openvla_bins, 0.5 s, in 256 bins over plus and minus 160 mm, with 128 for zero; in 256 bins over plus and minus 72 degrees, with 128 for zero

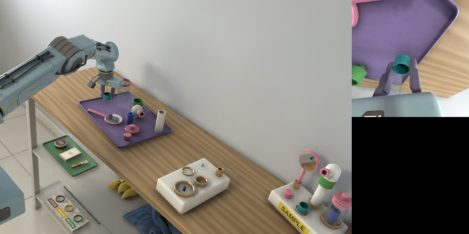R -311 -100 1502, -16 82 54, -96 -26 11, 32. Base. Camera 818, 17 -83 -53

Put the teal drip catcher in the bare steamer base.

185 146 63 126 133 132 86 128 128 128
